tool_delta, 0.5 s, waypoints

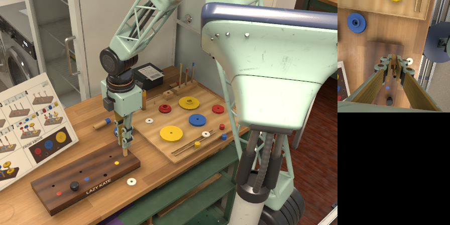R -122 876 952, 1 100 2, 64 1 -77, 10. Base. Camera 1012, 2 62 79, 100 -4 0

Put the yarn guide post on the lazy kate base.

R464518501499498500490 B500500500
